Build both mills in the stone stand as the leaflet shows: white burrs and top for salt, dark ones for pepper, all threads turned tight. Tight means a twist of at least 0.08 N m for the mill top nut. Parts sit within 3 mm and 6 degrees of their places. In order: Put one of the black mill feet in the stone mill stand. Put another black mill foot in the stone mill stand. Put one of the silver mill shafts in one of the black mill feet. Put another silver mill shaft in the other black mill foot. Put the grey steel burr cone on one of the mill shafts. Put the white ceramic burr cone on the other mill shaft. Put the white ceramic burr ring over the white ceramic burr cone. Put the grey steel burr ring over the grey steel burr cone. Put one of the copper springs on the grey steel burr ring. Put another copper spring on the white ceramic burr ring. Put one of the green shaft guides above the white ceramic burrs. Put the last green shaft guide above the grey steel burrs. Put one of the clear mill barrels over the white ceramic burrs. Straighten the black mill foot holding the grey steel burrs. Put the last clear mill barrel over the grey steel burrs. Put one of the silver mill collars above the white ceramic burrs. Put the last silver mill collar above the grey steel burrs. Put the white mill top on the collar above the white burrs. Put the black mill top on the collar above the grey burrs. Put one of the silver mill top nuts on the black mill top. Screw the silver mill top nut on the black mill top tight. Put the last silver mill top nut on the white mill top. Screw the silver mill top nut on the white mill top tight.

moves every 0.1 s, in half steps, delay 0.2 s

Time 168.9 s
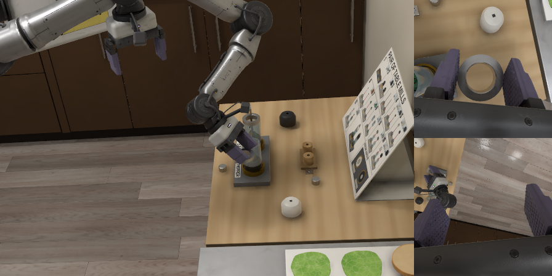C534 R444669572500600500411500455094e367649564 L499777636565571471459499409054e510713712

L518452590
L517468586
L514496569
L511514546
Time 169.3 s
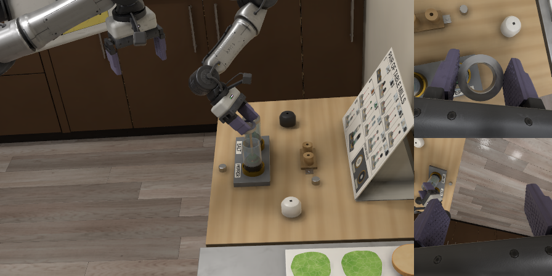C534 R444669572500600500411500455094e367649564 L502767654565570471459499409055e516699726

L504514521
L501504507
L500500500
hold
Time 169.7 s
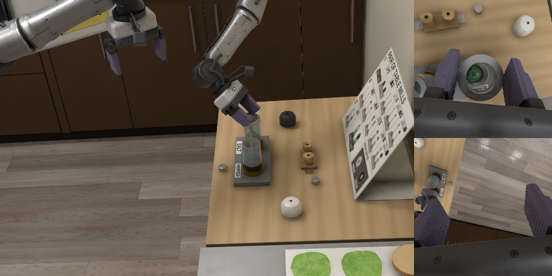C534 R444669572500600500411500455094e367649564 L503769660565570471459499409054e516696730

L500508500
L501532498
L500556500
L498572499
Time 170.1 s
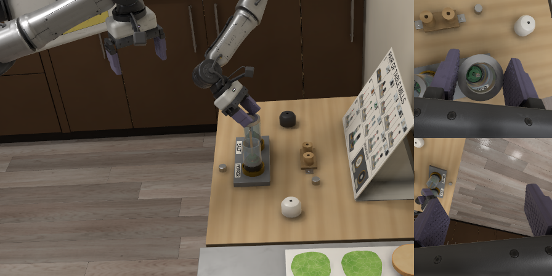C534 R444669572500600500411500455094e367649564 L503771660565570471460500409054e516697729

L499572502
L498558499503500499500
L500540500
L500526500500500500500
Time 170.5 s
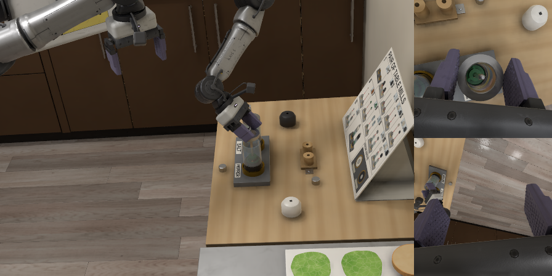C534 R444669572500600500411500455094e367649564 L503785660565570472460500409055e512706727

L500518500
L500508500
hold
hold
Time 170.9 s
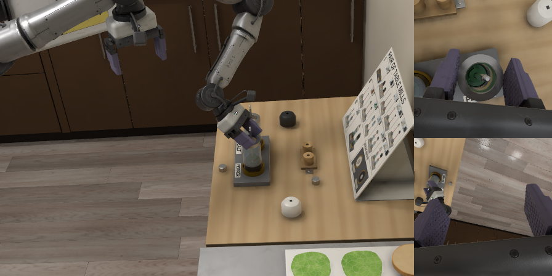C534 R444669572500600500411500455094e367649564 L503789659565570471460500409054e511708726

L500500500500500500500
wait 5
L500500500
hold
L500500500500500500524
hold
hold
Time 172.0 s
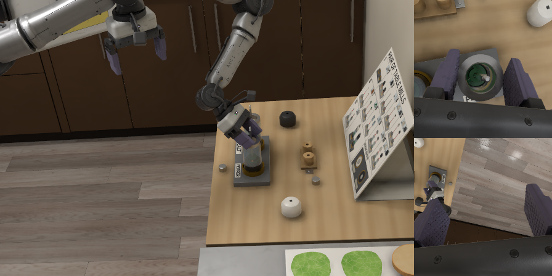C534 R444669572500600500411500455094e367649564 L503789659565570471460500409054e511708727

hold
hold
hold
hold
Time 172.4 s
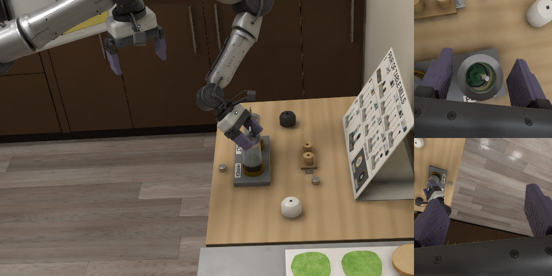C534 R444669572500600500411500455094e367649564 L503789660565570471460500409077e511708727

hold
L497498501
L484486506
L473468512
L490450502502496501500
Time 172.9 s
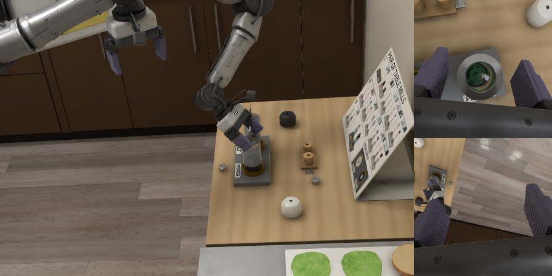C534 R444669572500600500411500455094e367649564 L502788660565570471460500409078e511707727

L523438482502492501500
L555438458500490500500
L571444450501490498500
L575460441500490500500
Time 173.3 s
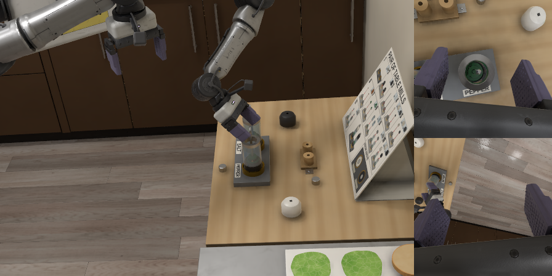C534 R444669572500600500411500455094e367649564 L505776657566571474464500407078e514702727

L573474431500490500500
L560502421500490500500
L544530417500490500500
L527554418500490500500
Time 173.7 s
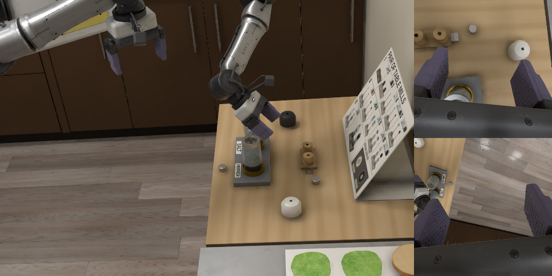C534 R444669572500600500411500455094e367649564 L520771644568571479470501404078e516701720

L513568423498490499500
L505578428498492499500
L500582430500492500500
L499582432500490500500
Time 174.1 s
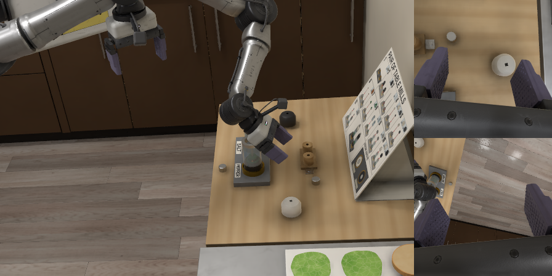C534 R444669572500600500411500455094e367649564 L524784628569571484477500403078e510714706

L498580434500490500500
L511572450500494500500
L522558468500496500500
L522534490
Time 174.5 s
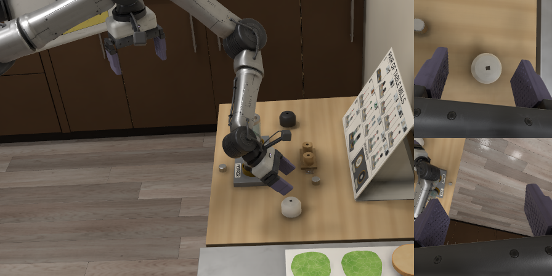C534 R444669572500600500411500455094e367649564 L525800614570571489483500401078e500725689

hold
hold
hold
L498528499
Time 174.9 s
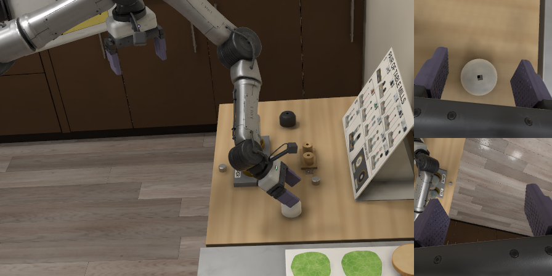C534 R444669572500600500411500455094e367649564 L528804613570571489484500401078e498726686

L498554499
L494564498
L496554498
L498532499
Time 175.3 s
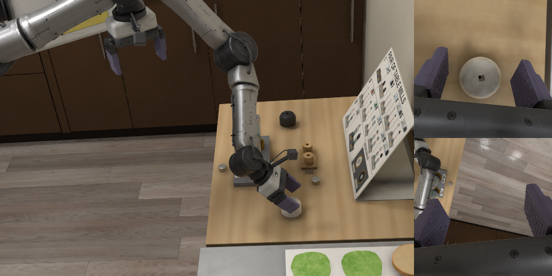C534 R444669572500600500411500455094e367649564 L528812613570571489484501401078e493729682

L499512502
hold
hold
L498500499500500500467
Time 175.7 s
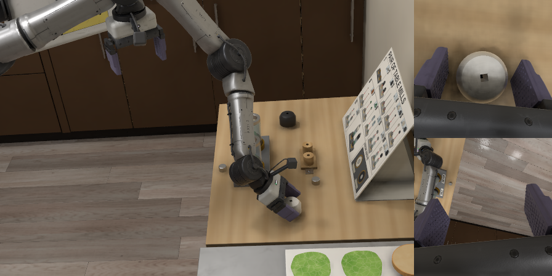C534 R444669572500600500411500455094e367649564 L528817613570571489484500401078e490731680

hold
hold
hold
hold
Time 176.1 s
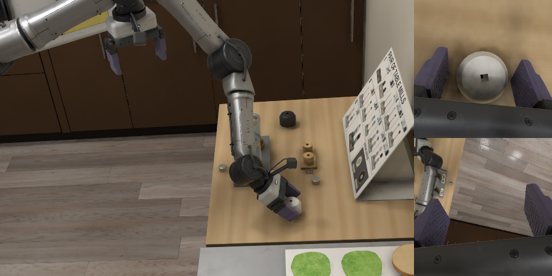C534 R444669572500600500411500455094e367649564 L527817613570571489484500401073e490731680

hold
hold
hold
L500496500
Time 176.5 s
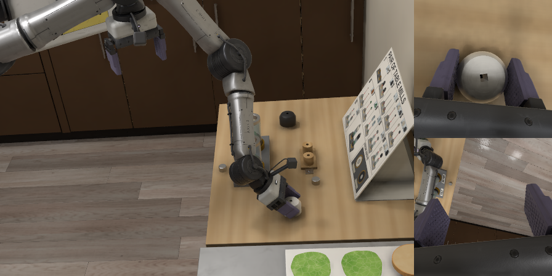C534 R444669572500600500411500455094e367649564 L527817613570571489484501401055e490731680

L500474500
L500446504
L497420516e557464550
L488408532
L480406546500502500500
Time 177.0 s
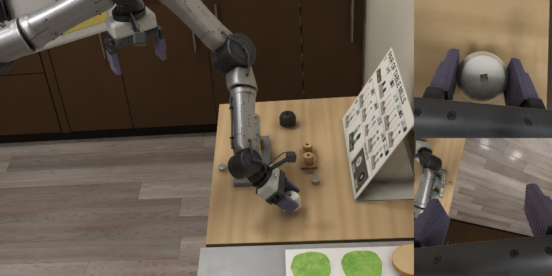C534 R444669572500600500411500455094e367649564 L527807614570571489484500401055e497727686

L476410555
L475416563
L473420567
L469424572500500500500
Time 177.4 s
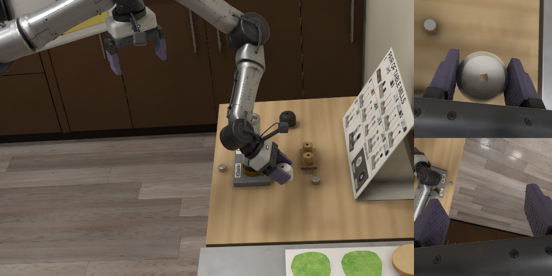C534 R444669572500600500411500455094e367649564 L522788625570571488483500401055e507718701

L468426573
L468434580
L465444585500500500500
L461456590
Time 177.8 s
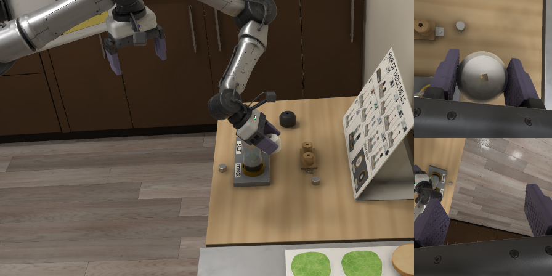C534 R444669572500600500411500455094e367649564 L515773640570571488483500401055e513709715

L460466594501502498500
L458478597
L457486599
L457496601
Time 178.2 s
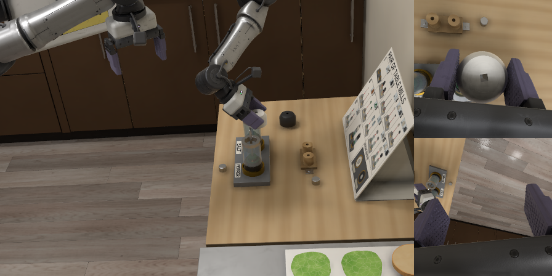C534 R444669572500600500411500455094e367649564 L507765659570570487482500402055e516699727

L457502599
L457510599
L459514596500502500500
L464516585
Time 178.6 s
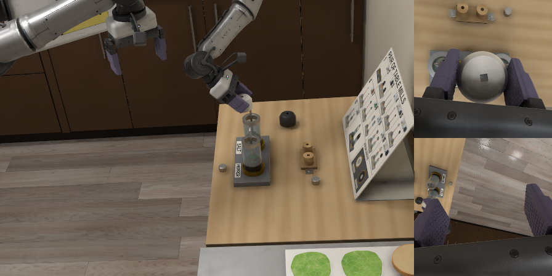C534 R444669572500600500411500455094e367649564 L498766679570570487482500402055e515693736

L472514566
L484510537
L494504513
hold
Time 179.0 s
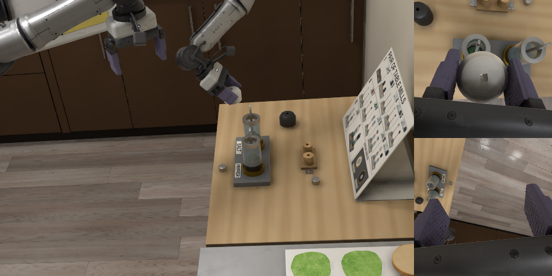C534 R444669572500600500411500455094e367649564 L492768693570570486481500402055e514691741

hold
hold
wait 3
L527502492
L556506487
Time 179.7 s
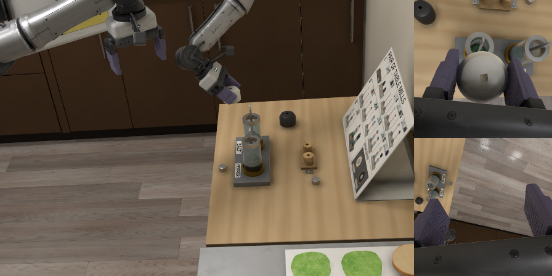C534 R444669572500600500411500455094e367649564 L492768693570570486481500402055e514692741

L571506487
L561506489
L535512493
L515516496
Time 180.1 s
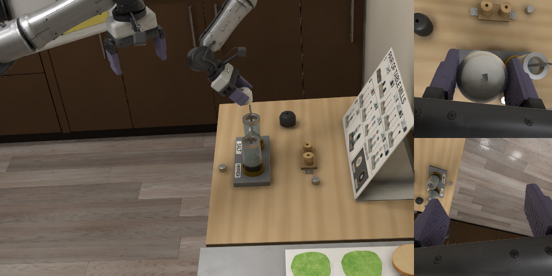C534 R444669572500600500411500455094e367649564 L503770691570570486481500402055e516685741

L500520500
L497522501
L499522502
L500522500
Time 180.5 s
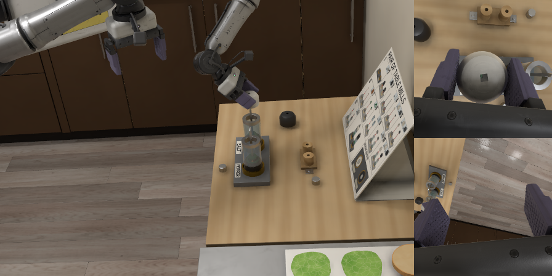C534 R444669572500600500411500455094e367649564 L505774690570570486481500402055e516687740

L500522500
L498526499501500503500
L500534500
L503538499500500500500e494526489
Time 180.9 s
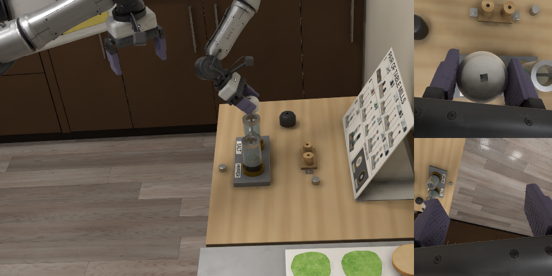C534 R444669572500600500411500455094e367649564 L505779690569571486481500402055e515691740

L500536500
L500524500
L499512502
hold
